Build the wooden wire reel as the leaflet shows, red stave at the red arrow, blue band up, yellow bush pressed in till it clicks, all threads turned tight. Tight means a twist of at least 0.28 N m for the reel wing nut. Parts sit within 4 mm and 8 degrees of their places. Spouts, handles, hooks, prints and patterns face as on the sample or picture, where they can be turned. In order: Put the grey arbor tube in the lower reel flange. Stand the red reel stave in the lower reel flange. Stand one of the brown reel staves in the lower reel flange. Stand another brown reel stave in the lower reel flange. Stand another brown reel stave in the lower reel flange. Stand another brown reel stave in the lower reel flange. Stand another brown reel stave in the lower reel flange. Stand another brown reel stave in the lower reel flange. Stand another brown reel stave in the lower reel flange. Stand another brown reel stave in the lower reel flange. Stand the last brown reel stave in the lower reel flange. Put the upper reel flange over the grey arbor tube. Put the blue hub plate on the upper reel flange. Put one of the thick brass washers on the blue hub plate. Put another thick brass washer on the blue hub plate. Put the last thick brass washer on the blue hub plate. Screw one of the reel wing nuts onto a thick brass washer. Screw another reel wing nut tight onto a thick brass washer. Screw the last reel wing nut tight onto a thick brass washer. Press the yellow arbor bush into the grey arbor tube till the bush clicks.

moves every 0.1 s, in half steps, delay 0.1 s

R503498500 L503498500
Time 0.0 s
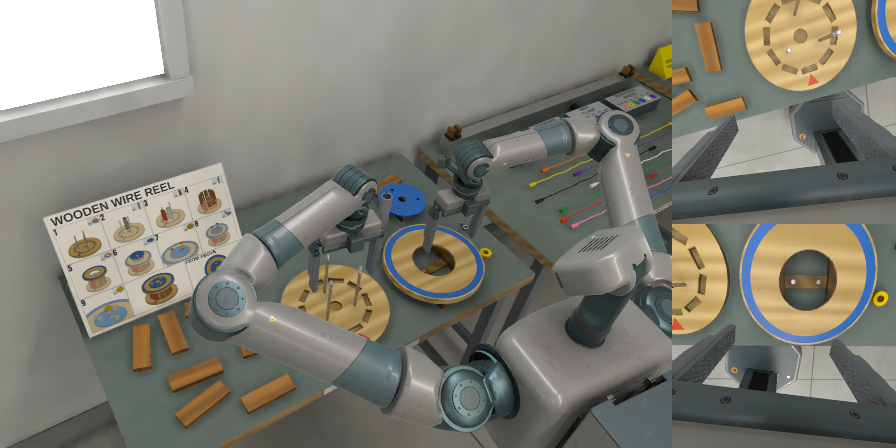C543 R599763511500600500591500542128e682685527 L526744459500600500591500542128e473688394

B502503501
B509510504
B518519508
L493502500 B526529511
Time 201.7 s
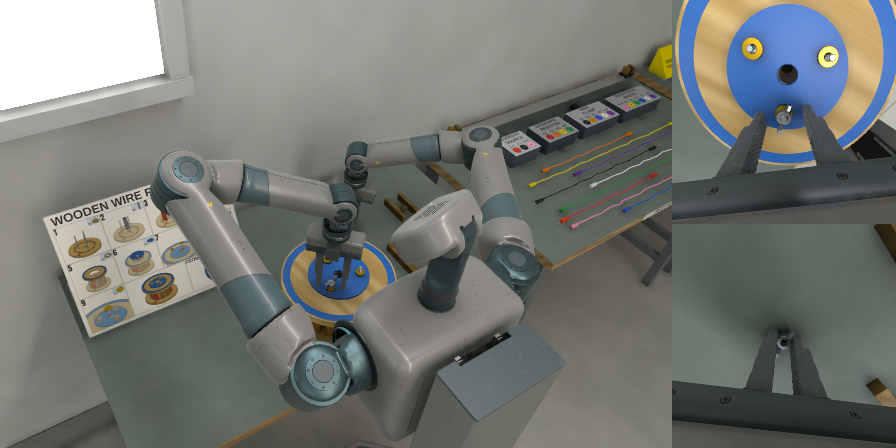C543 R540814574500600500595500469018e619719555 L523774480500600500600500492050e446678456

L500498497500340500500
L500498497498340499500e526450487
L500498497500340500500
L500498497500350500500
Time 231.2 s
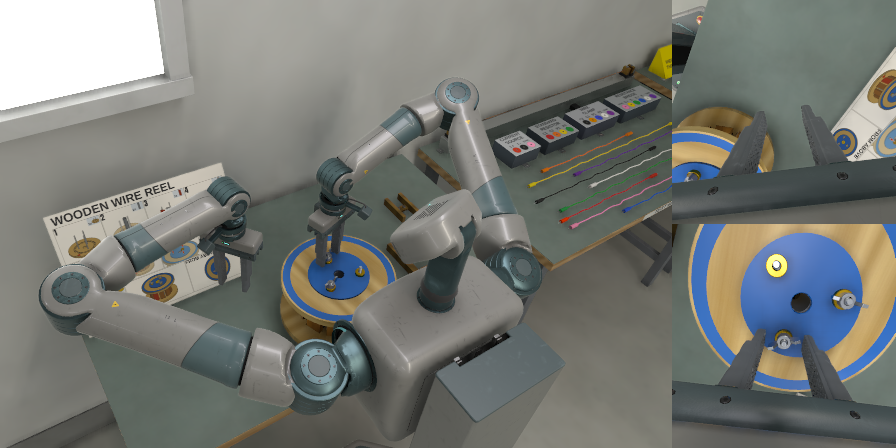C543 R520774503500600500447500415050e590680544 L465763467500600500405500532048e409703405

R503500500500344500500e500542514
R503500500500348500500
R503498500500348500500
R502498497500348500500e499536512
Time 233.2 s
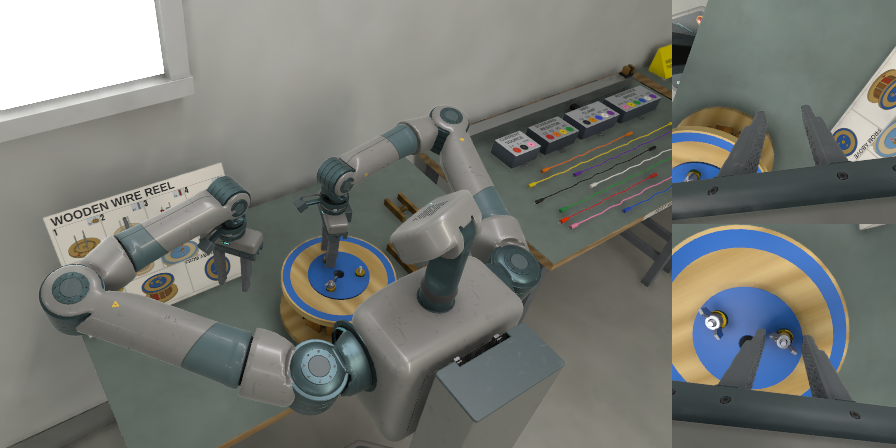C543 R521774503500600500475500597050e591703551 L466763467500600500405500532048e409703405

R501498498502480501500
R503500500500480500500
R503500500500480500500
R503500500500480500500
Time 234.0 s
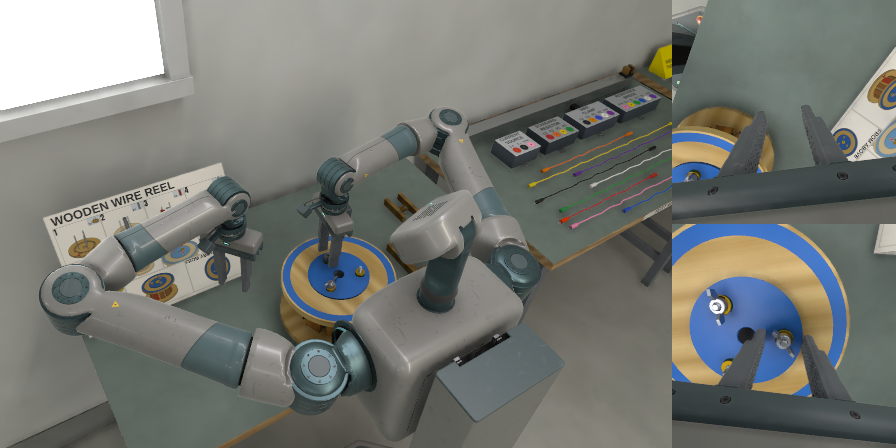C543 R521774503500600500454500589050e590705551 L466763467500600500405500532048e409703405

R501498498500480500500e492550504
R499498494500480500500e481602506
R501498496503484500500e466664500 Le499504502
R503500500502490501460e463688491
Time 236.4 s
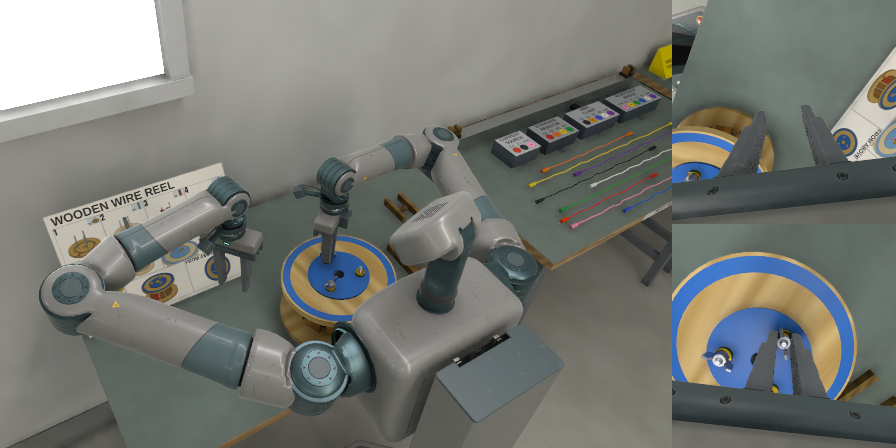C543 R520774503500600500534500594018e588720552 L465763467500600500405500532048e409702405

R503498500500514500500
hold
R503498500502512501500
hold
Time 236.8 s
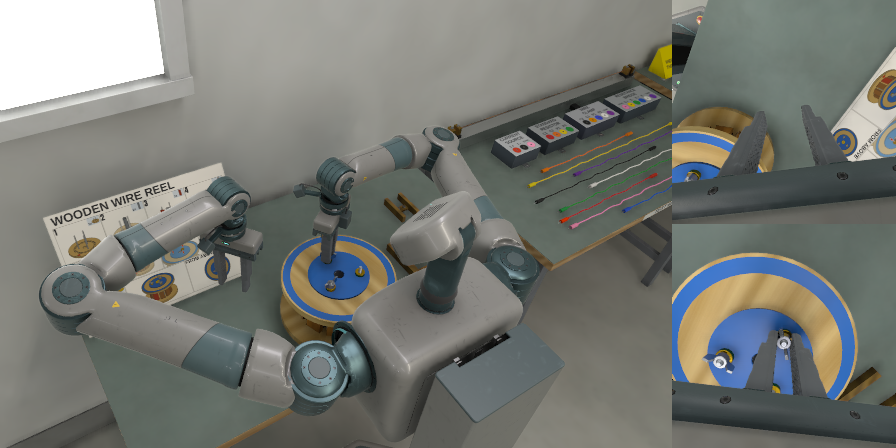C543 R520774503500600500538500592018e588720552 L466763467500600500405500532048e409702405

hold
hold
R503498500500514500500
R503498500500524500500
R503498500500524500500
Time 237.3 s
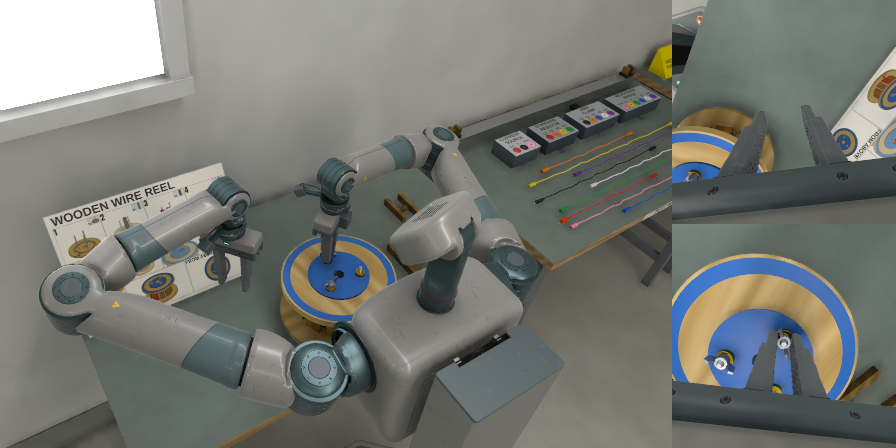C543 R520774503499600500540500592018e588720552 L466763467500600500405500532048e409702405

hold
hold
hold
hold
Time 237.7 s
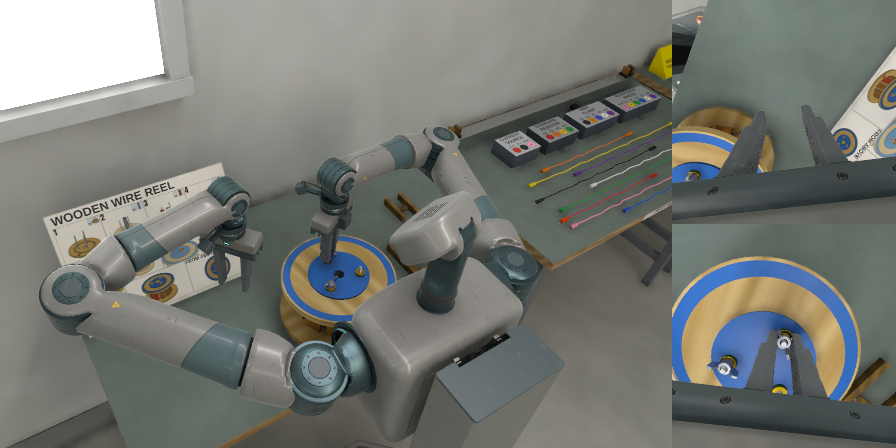C543 R520774503500600500549500587018e588719552 L465763467500600500405500532048e409702405

R503498500500518500500
R503498500500530500500
R503498500500530500500
hold
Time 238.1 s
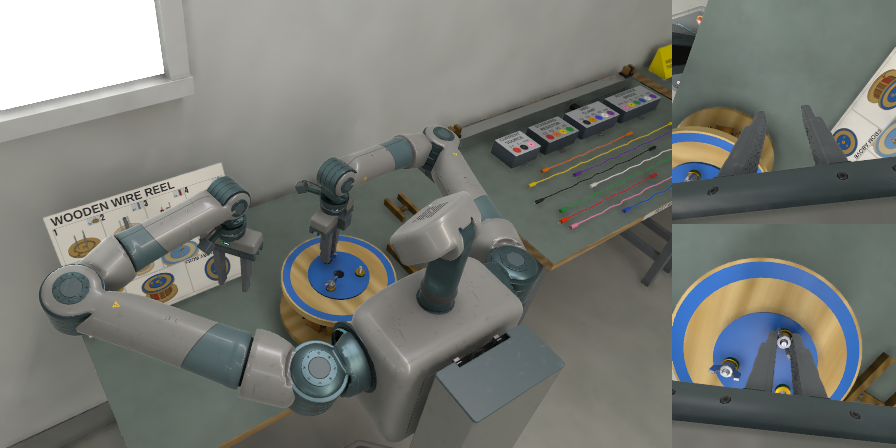C543 R520774503500600500555500583018e588719552 L466763467500600500405500532048e409702405

hold
hold
hold
R503498500500506500530
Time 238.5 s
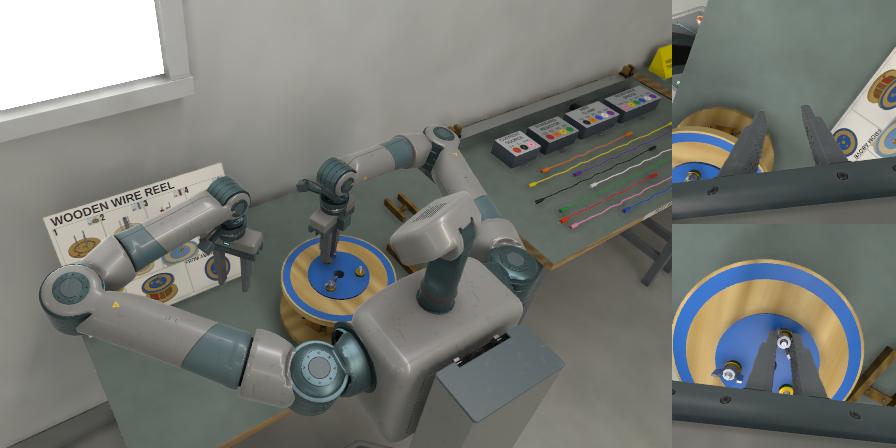C543 R521774503500600500559500581018e588719552 L465763467500600500405500532048e409702405

hold
hold
hold
R501496498
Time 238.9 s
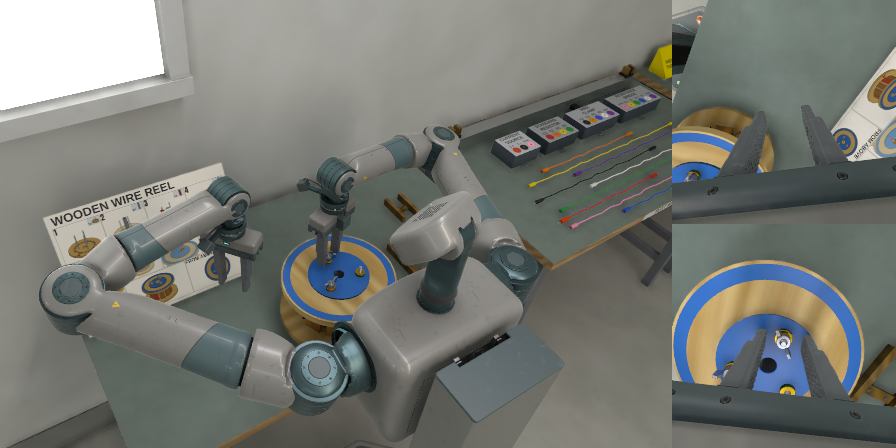C543 R521774503500600500561500580048e588719552 L466763467500600500405500532048e409702405

R501486498
R504470501502502501500
R522448511e528446503
R544436524500506500500e557434506
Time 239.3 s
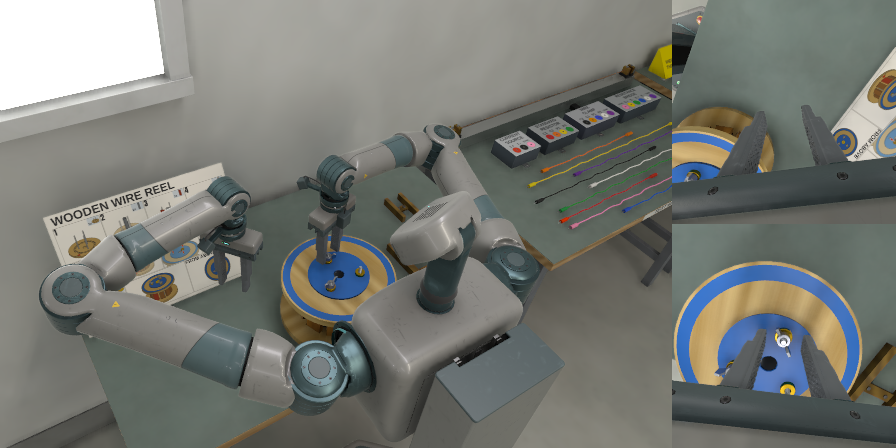C543 R521771503500600501561500579048e588718552 L465763467500600500405500532048e409702405

R582450551500510500500e608450513
R615476572500516500500e649488515
R637498590500518500500e677514510
R645510596500520500500e689524500
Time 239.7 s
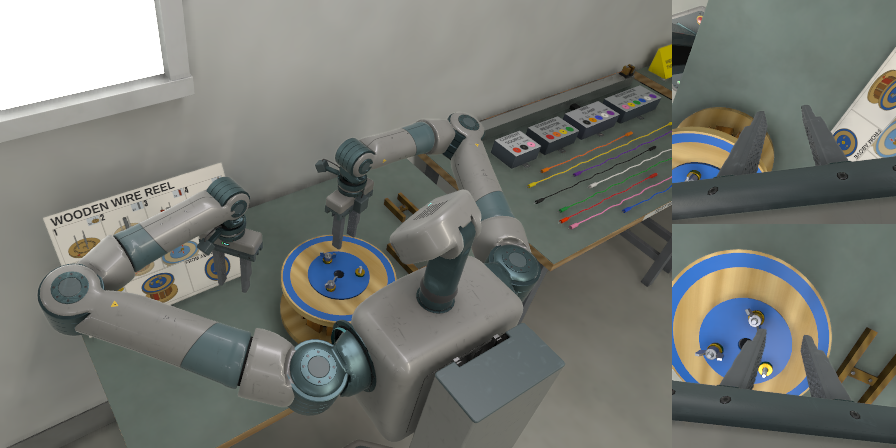C543 R533764511499600501566500575048e602710554 L465763467500600500405500532048e409702405

R648518596498520499500e690526485
R646522594498520499500
R648528593501520498500
R646532594501520498500
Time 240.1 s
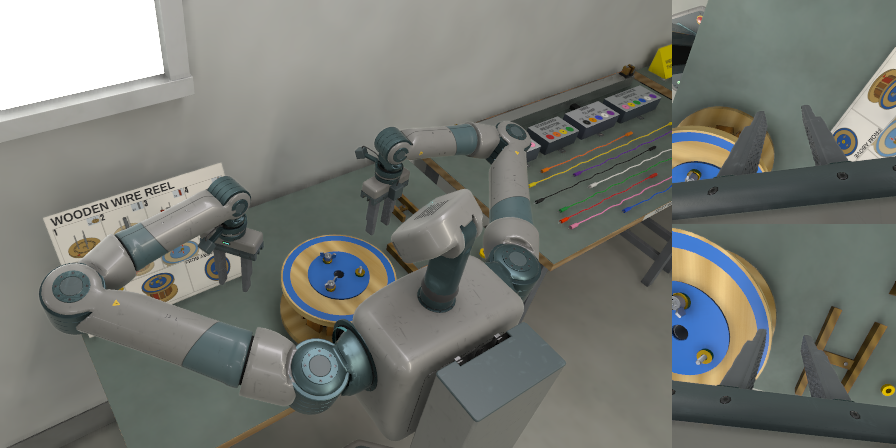C543 R556767527499600500574501568048e633714553 L466763467500600500405500532048e409702405

R645538593501520498500
R645542593501520498491
R642546591501520498500e635522427
R642550591501520498500
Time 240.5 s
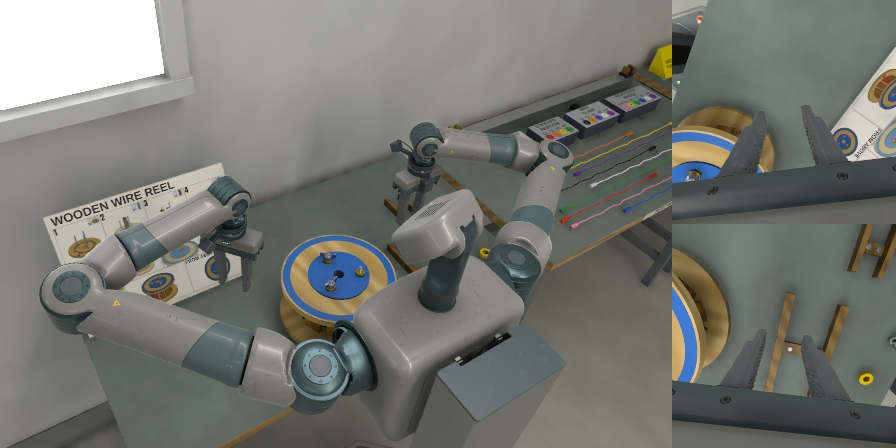C543 R579774543499600500581501559048e660720544 L466763467500600500405500532048e409702405

R640554590501520498500
R638560589501520498500
R637564590503520500500
R634568588503518500500
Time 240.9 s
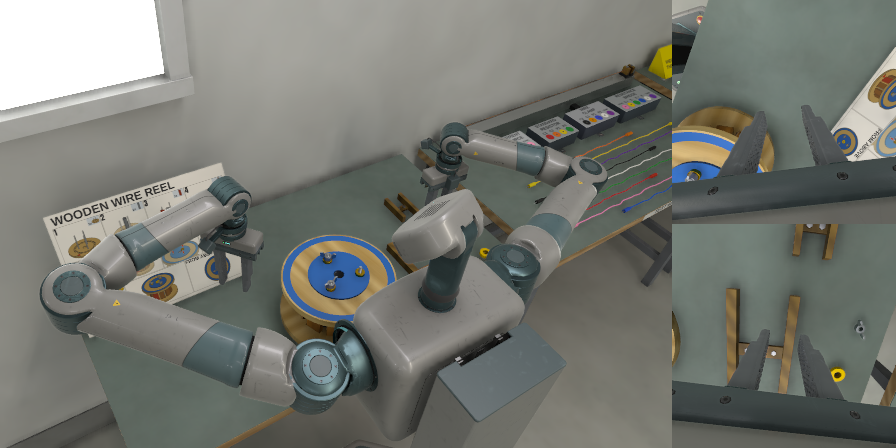C543 R601783558499600499587501550039e679723532 L466763467500600500405500532048e409702405

R634572588503518500500
R629574584501518498500
R613580573501516498500
R588584555501514498500
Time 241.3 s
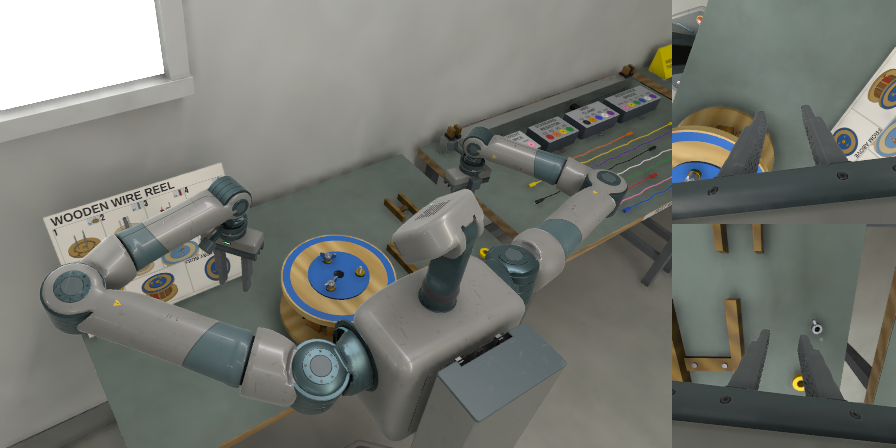C543 R622795573499600499591501541039e690724522 L466763467500600500405500532048e409702405

R554576534
R526558516
R508534506
R500516500
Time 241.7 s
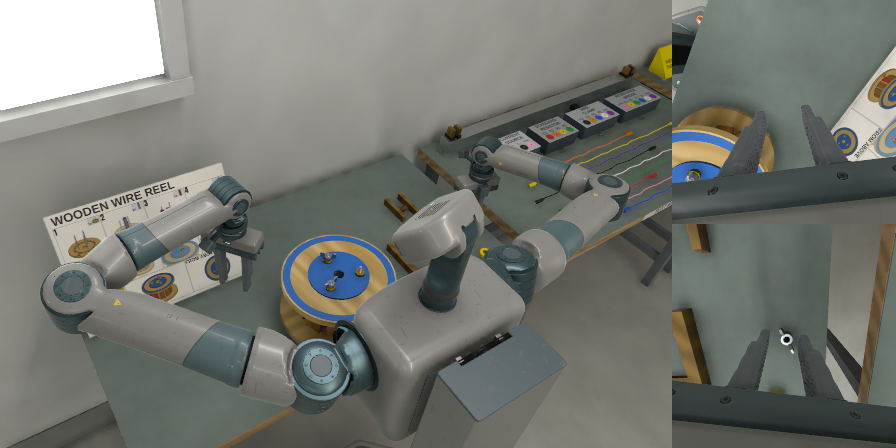C543 R631807579500600499593501536039e692726520 L466763468500600500405500532048e409702405

hold
hold
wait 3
R498496496
R496496495
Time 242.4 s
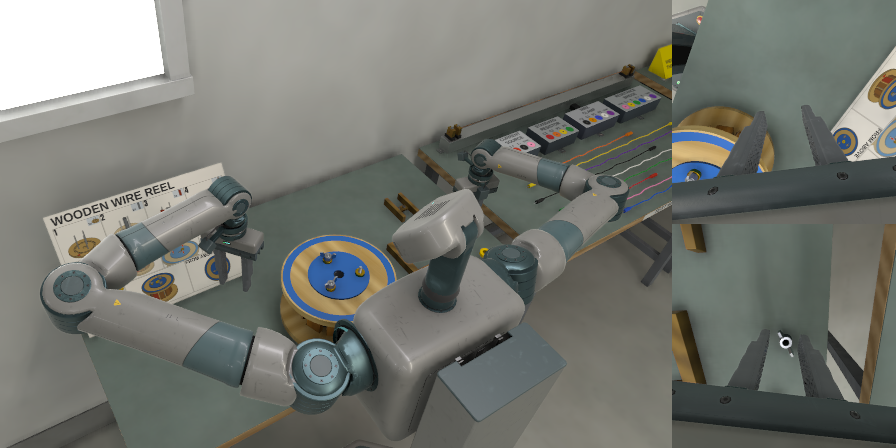C543 R631808579500600500593500536039e692727520 L466763467500600500405500532048e409702405

hold
hold
hold
R501500496502508501512
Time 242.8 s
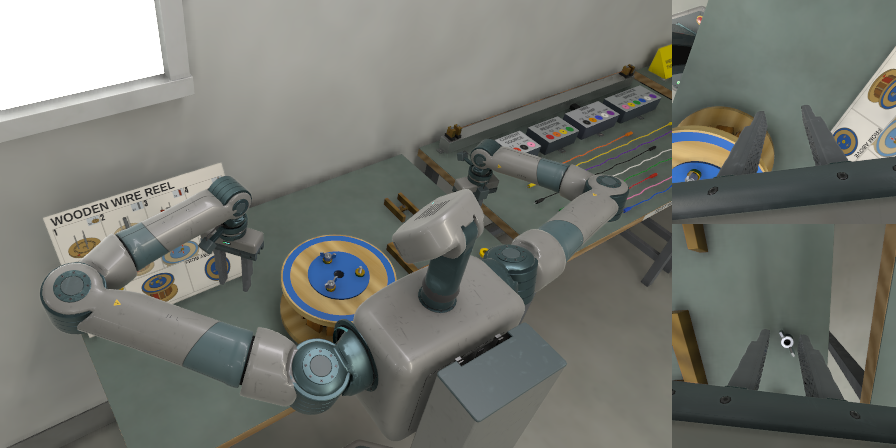C543 R631808579500600500593500536039e692727520 L466763467500600500405500532048e409702405

R503504495502516501500
R509512491501530498500
R513520489501538498500
R511524491500532500500
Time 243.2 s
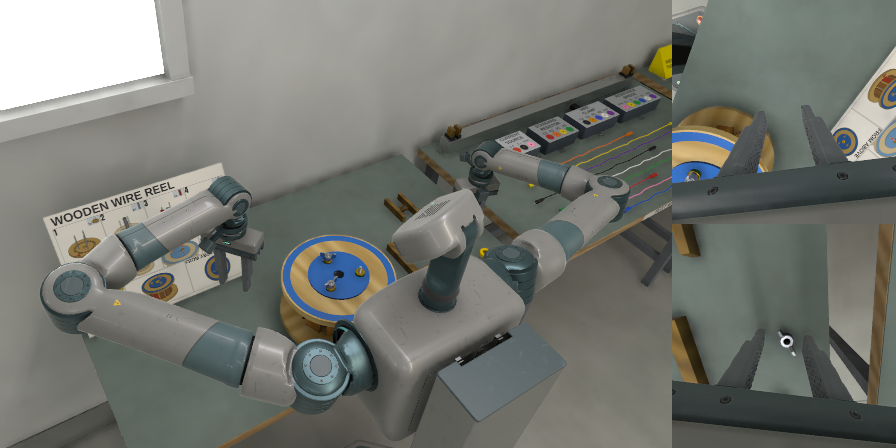C543 R631809578500600500596500527051e692726520 L466763467500600500405500532048e409702405

R506526495500520500460
R502518497500510500460
R500510497500504500475
hold
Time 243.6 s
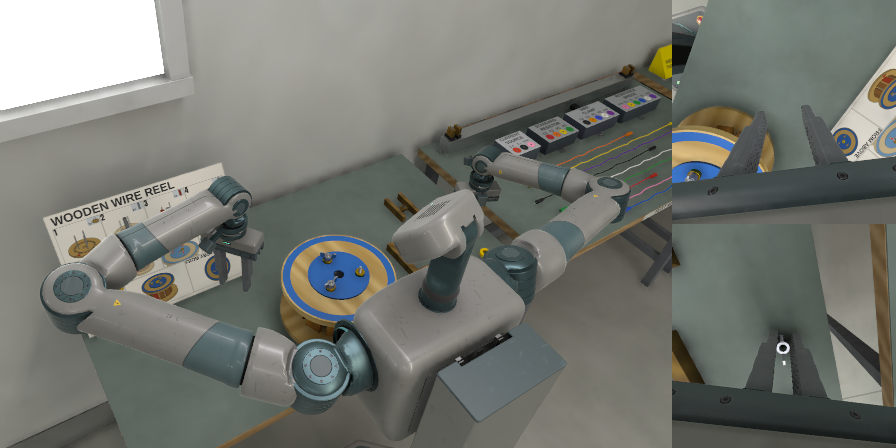C543 R633813578500600500599500515018e693727519 L466763467500600500405500532048e409702405

hold
hold
R501498498
hold
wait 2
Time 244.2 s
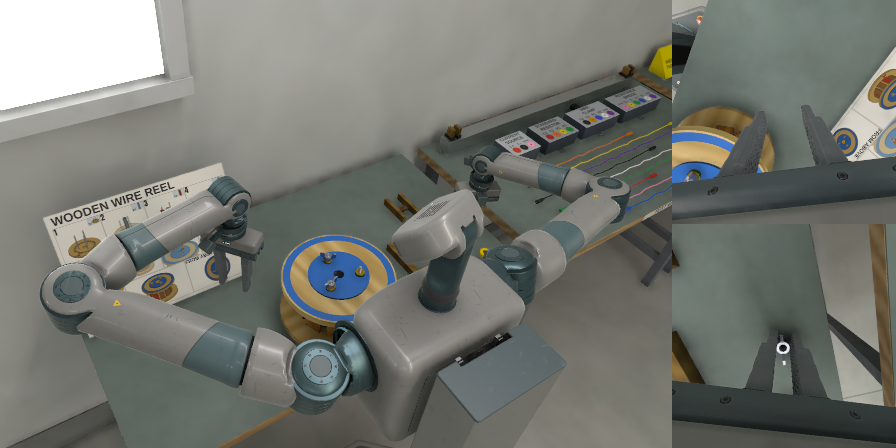C543 R633813578500600500599500515018e693727519 L466763467500600500405500532048e409702405

hold
R500498497500500500511
hold
R498498499
hold
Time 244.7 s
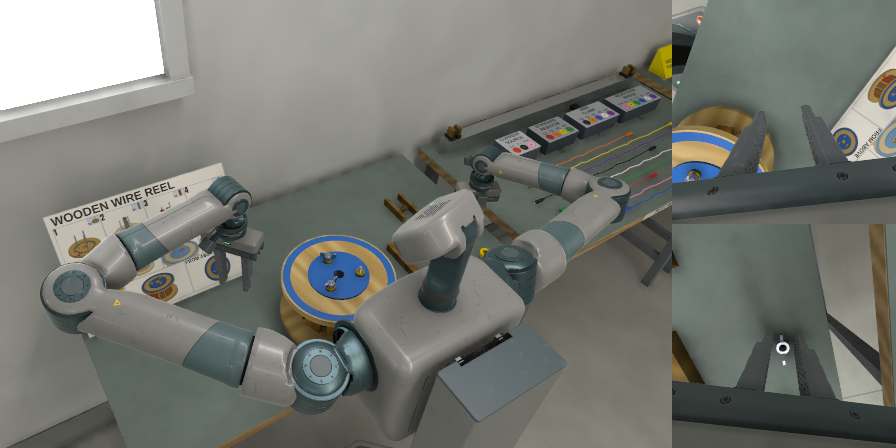C543 R633813578500600500599500515029e693727519 L466763467500600500405500532048e409702405

R498498496
R499502487
R499504480500500500479
R501504481
hold
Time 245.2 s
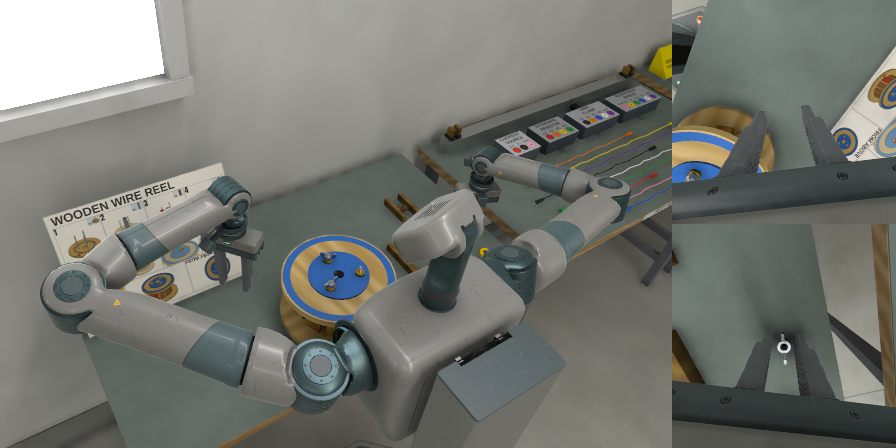C543 R633813577500600500599500515018e693727519 L466763467500600500405500532048e409702405

R500500493
hold
hold
hold
R500488497
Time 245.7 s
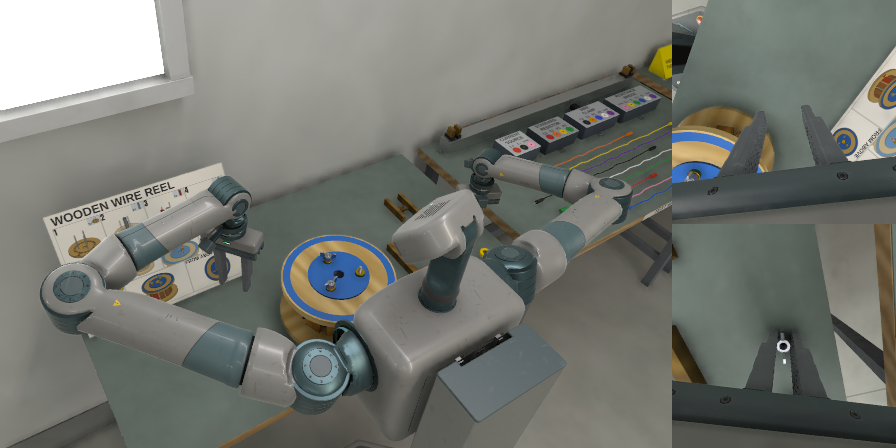C543 R633813575500600500599500515018e694727518 L466763467500600500405500532048e409702405

R499474494500498500500
R486448485503492500500
R468430470503484500500
R437424443500470500500
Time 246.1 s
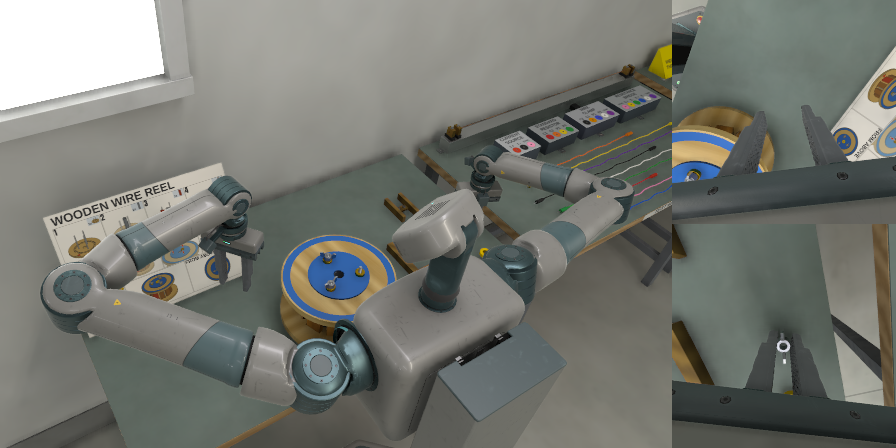C543 R632809574500600500599500517018e694726518 L466763468500600500405500532048e409702405

R412430420498456499500
R392436406498448499500
R385440399498444499500
R383440395499442502500
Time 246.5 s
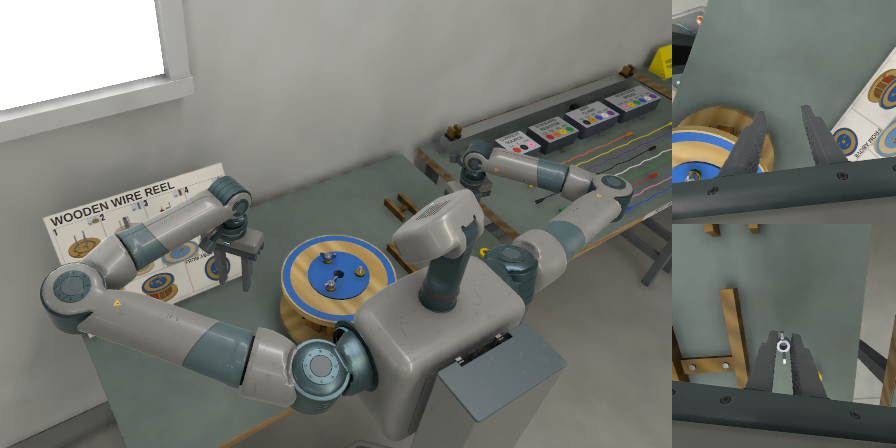C543 R618798562500600501592499539018e693725519 L466763467500600500405500532048e409702405

R382442394499440502500e441500559
R383442392497440500500
R382442394498440499500
R382442394498442499500
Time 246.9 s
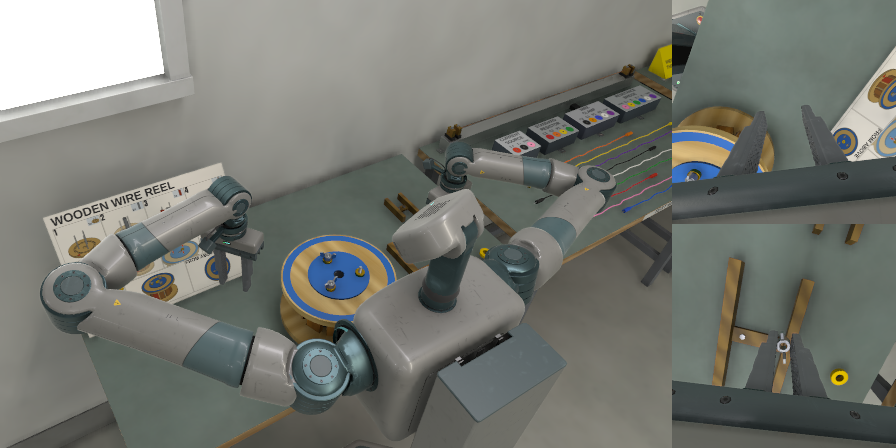C543 R600789546500600501575499566018e685726527 L466763467500600500405500532048e409702405

R382442394498442499500
R382442394497442500500e365486586
R382440394497442500500e348476583
R383440395499442502500e335472577
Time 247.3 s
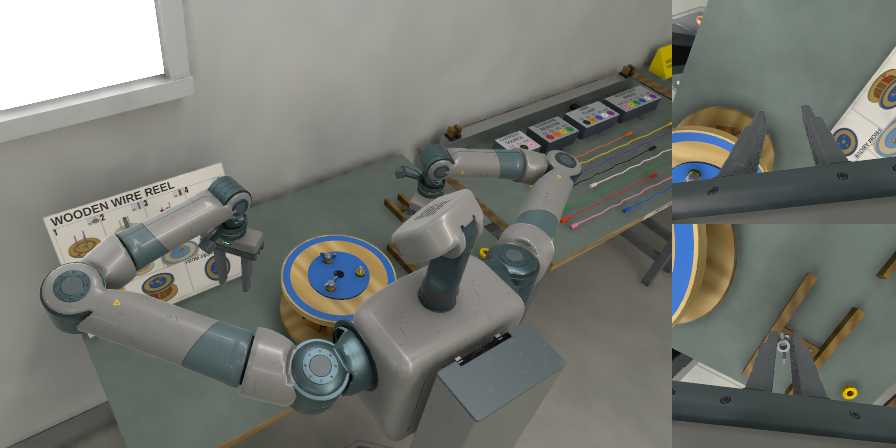C543 R581780529500600501550499587018e666725541 L466763467500600500405500532048e409702405

R383440395500442500500e320466566 Le500500503
R383442395500442500500e310464556
R382442394497442500500e306456541
R383442395497442500500e302452523
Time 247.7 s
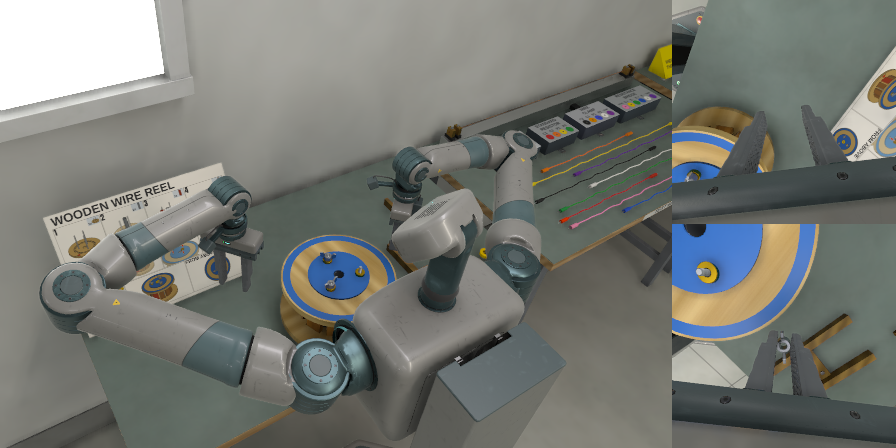C543 R562771513500600501520499598018e639720552 L466763467500600500405500532048e409702405

R388446396497442500500e308452508
R401468408499450502500
R421496424499458502500
R450518452499474502500
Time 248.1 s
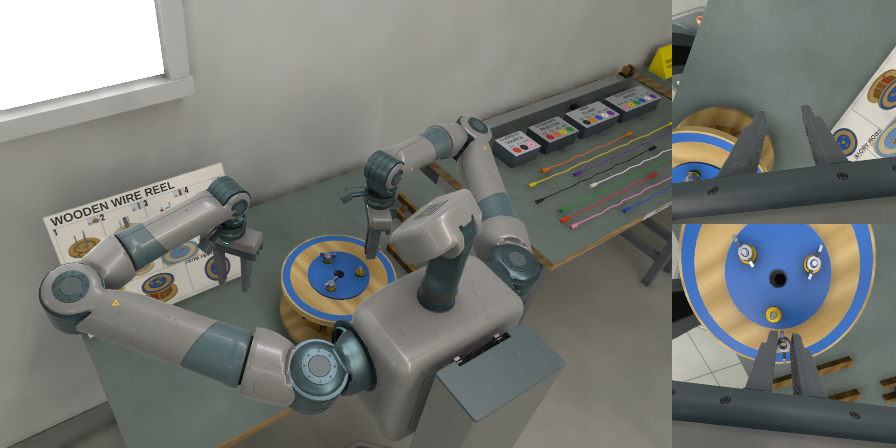C543 R545763497500600500489500599018e607712554 L465763467500600500405500532048e409702405

R476528475
R494524491
hold
hold
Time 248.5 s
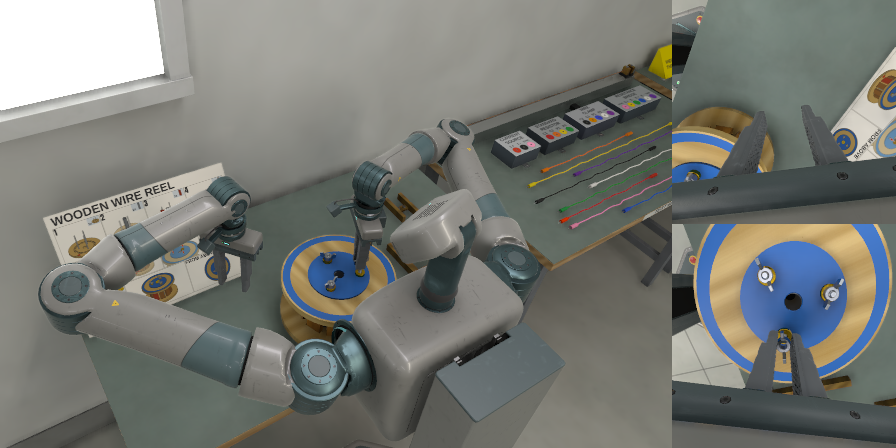C543 R540767492500600500481500598018e596714553 L466763467500600500405500532048e409702405

hold
R501498498
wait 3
R504500501
hold
hold
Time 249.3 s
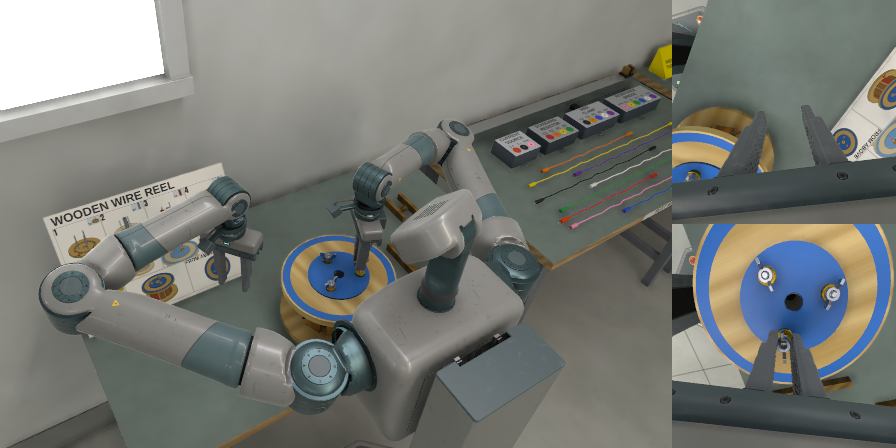C543 R540768492500600500481500598018e596715553 L466763467500600500405500532048e409702405

hold
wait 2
R503502500
R504504501
R504508501
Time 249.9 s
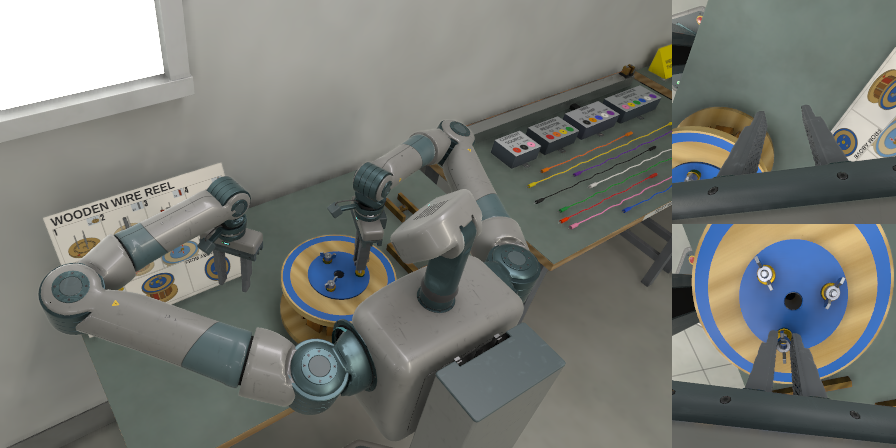C543 R540768493500600500481500598018e597715553 L466763467500600500405500532048e409702405

R503510500
R501512498
R501512498
R501512498
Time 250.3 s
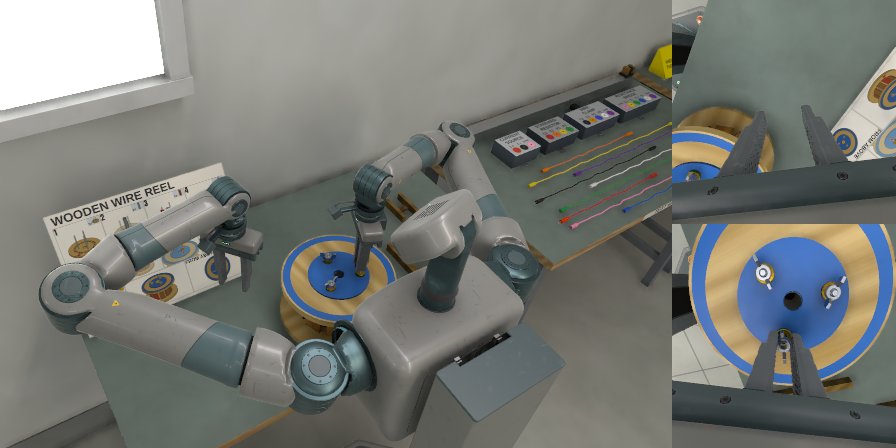C543 R540770493500600500481500598018e597717554 L466763467500600500405500532048e409702405

R503512500
R503512500
R503512500
hold
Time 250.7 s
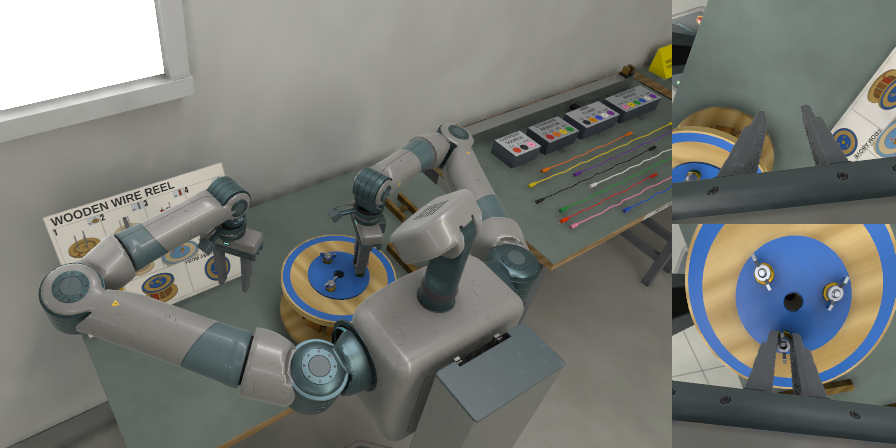C543 R540772493500600500481500598018e597719554 L466763467500600500405500532048e409702405

hold
hold
hold
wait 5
R503498500500500500516
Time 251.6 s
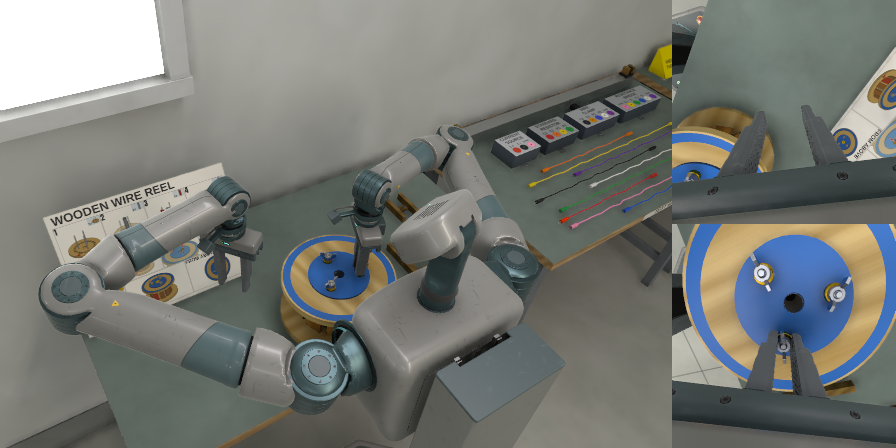C543 R540773493500600500481500598018e597720554 L466763467500600500405500532048e409702405

hold
hold
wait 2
R506500499
R510500500501500498500
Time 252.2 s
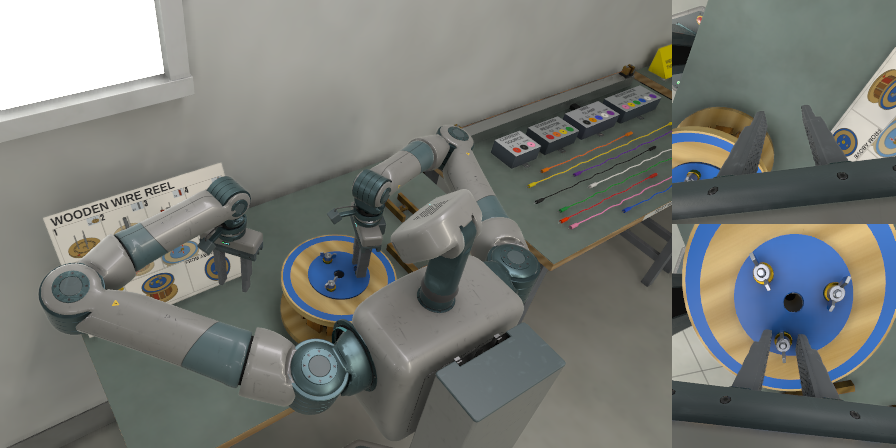C543 R540773493500600500481500598034e597720554 L466763467500600500405500532048e409702405

R512500501
R510498500
hold
hold
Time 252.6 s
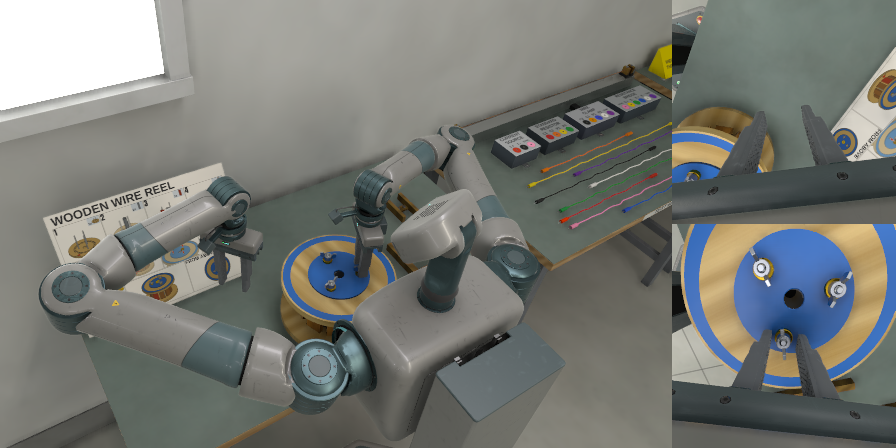C543 R541773493501600500481500598034e598720554 L466763467500600500405500532048e409702405

R502498497502500501474
hold
hold
hold
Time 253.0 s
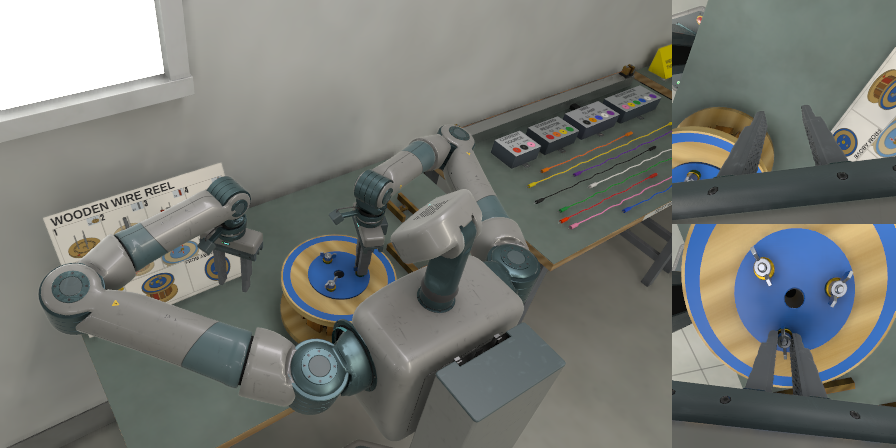C543 R542773493500600500481500598018e598719554 L466763467500600500405500532048e409702405

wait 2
R501498498500546500500
R501500498500594500500
R501500498502632501500e509478501
R501500498502646501500
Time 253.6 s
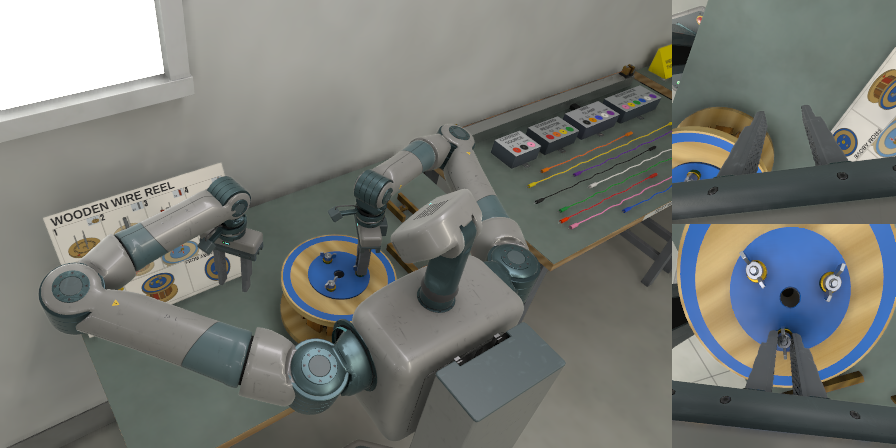C543 R542773493501600500500500600018e598719554 L466763467500600500405500532048e409702405

R503500500502650501500
R503500500502652501500
R502500501502652501500e508472499
R502500501502654501500
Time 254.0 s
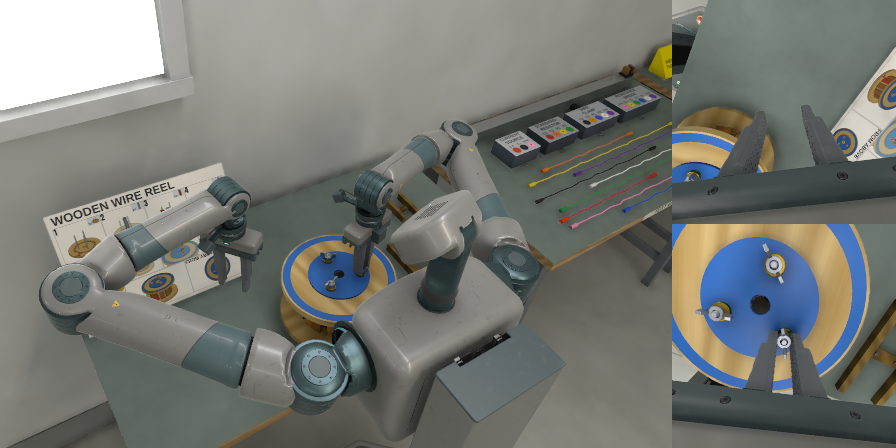C543 R541773493500600500573500569018e599715554 L466763467500600500405500532048e409702405

R502500501502654501500
R502500501503654500500
R503500500503654500500e503476500
R504500501503654500500
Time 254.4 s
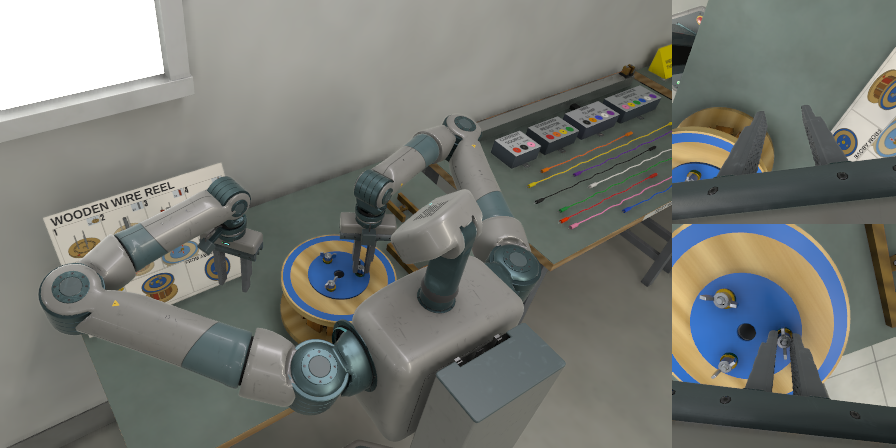C543 R541773493500600500600500491018e600711553 L466763467500600500405500532048e409702405

R504500501503652500500e504472498
R504500501500652500500
R504500501500652500500e506472495
R504500501501654498500
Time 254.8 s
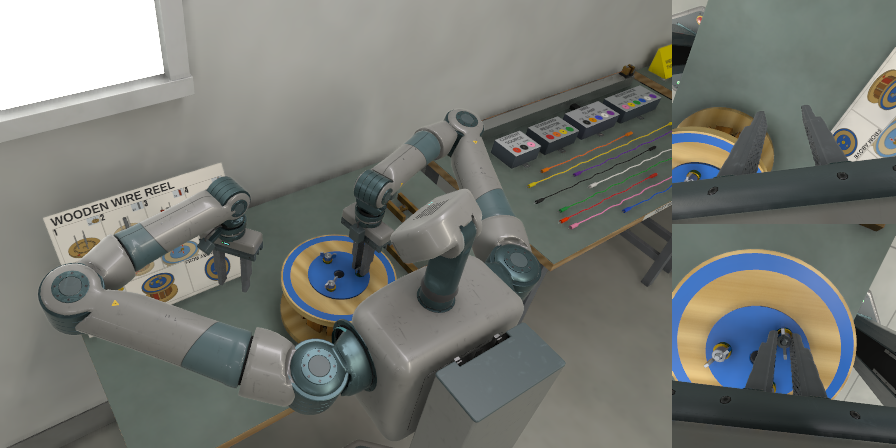C543 R541773493500600500559500420018e601706553 L465763467500600500405500532048e409702405

R504500501501654498500
R506500499501654498500e503470495
R506500499501654498500
R506500499501652498500
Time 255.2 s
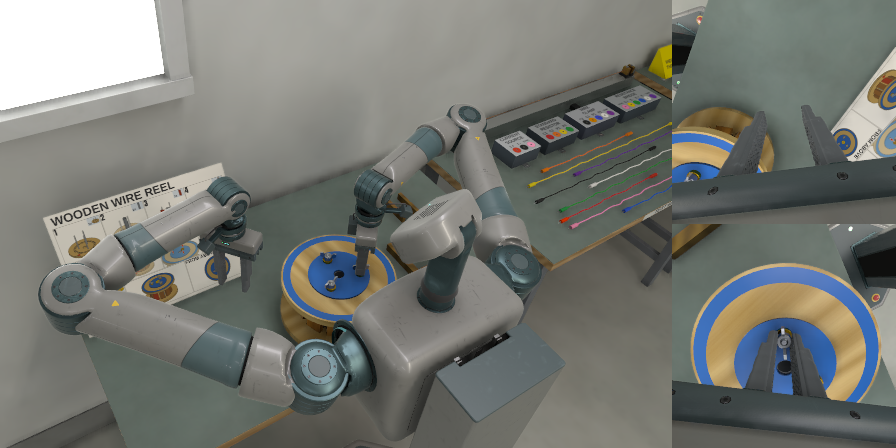C543 R541773493500600500479500402018e602702552 L465763467500600500405500532048e409702405

R504500498501652498500
R504500498500652500500e502474494
R504500498500654500500
R504500498500654500500
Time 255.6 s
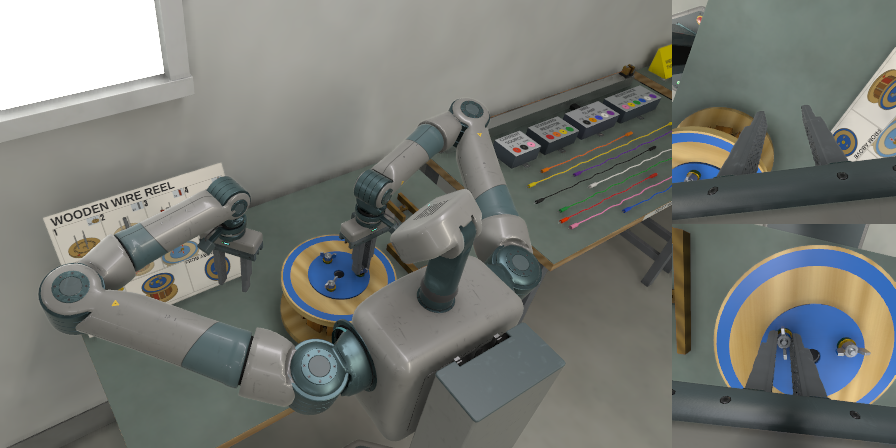C543 R541773493500600500413500451018e602697551 L466763467500600500405500532048e409702405

R504500498500654500500e501470491
R504500498500646500500
R504500498500606500500e500470490
R502500497500560500500
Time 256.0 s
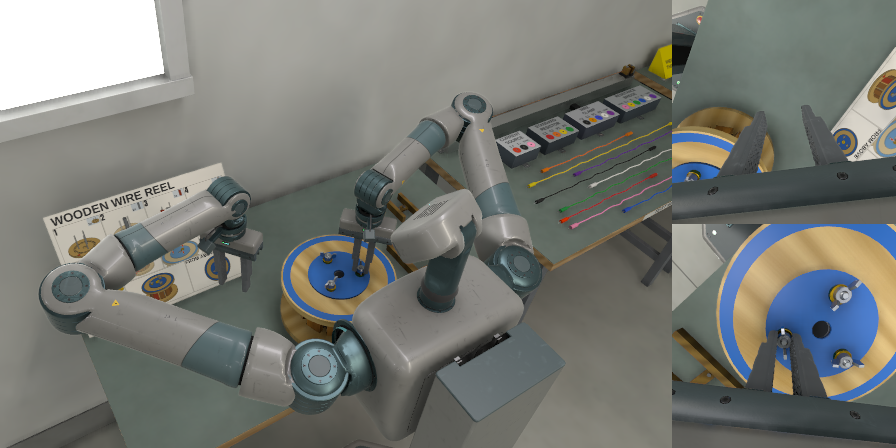C543 R541773493500600500405500532018e603692550 L466763467500600500405500532048e409702405

hold
hold
hold
hold
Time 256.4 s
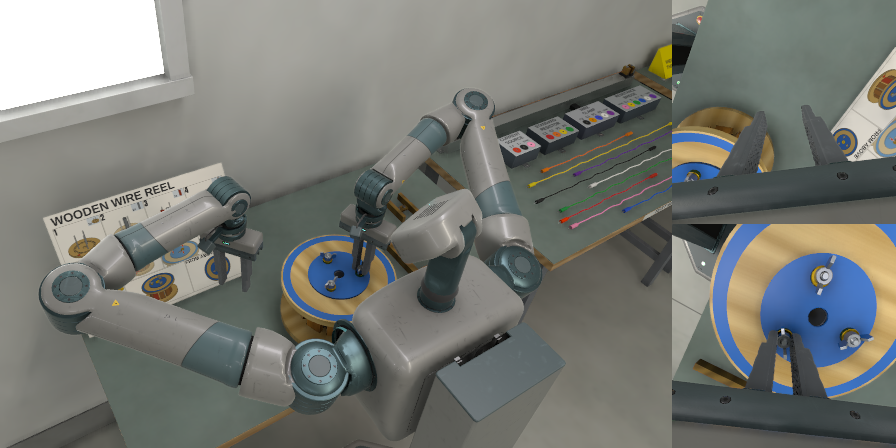C543 R541773493500600500417500556018e603690549 L466763467500600500405500532048e409702405

R502500497500452500532
R502500497500406500500
R501498498500366500500
R502498501500352500500e501530508
